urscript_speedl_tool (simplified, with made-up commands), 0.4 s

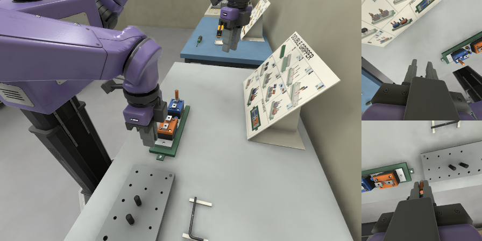R -79 323 281, -1 100 -1, -24 -1 -97, 12. L 177 219 629, 0 100 0, -84 0 -54, 26. Base. Camera 471, 0 68 73, 100 0 0

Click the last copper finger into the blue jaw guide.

right: speedl(in_tool([-0.001, -0.224, -0.011, 0.00, 0.00, 0.00]), a=5)
right: rq_move(255)
left: speedl(in_tool([0.000, 0.000, 0.000, 0.00, 0.00, 0.00]), a=5)
left: rq_move(184)
set_base([0.000, 0.000, 0.000])
